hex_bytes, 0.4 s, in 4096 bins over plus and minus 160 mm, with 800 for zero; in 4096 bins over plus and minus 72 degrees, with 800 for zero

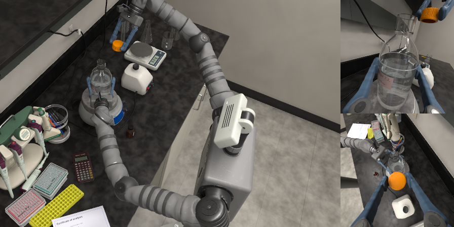R -82 1097 1355, -36 82 -45, -78 -1 63, 52. L -150 1261 1267, -14 5 99, 99 0 14, 104. Camera 1478, 11 75 65, 99 -15 0

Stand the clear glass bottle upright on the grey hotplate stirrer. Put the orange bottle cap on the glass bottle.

8AF7FF898800800800B707E78008028008008000A1
